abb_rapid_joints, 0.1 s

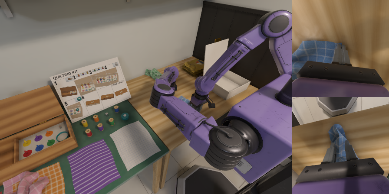R joints 145 -8 40 120 -22 -37 74, 348 -13 64, 0 0 -100, -1 100 0, 30. L joints 88 6 73 60 -54 -92 -37, 567 12 13, -5 2 -100, 89 -46 -5, 2. Torso joints 690. Base. Camera 4 541 717, 64 -38 -67, -53 -85 -2
T_ROB_R: MoveAbsJ [144.9,-8.4,39.6,119.7,-22.0,-36.5,74.0], vmax, fine, tool0;
T_ROB_R: g_MoveTo 29.9;
T_ROB_L: MoveAbsJ [88.2,6.1,73.1,60.2,-54.2,-91.9,-36.9], vmax, fine, tool0;
T_ROB_L: g_MoveTo 1.7;
Set_torso [690.2];
Set_base [0.0,0.0,0.0];

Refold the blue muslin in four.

T_ROB_R: MoveAbsJ [147.0,-3.0,39.8,121.3,-24.0,-40.1,68.4], vmax, fine, tool0;
T_ROB_L: MoveAbsJ [89.4,7.9,72.7,62.7,-54.4,-91.1,-34.4], vmax, fine, tool0;
T_ROB_L: g_MoveTo 2.3;
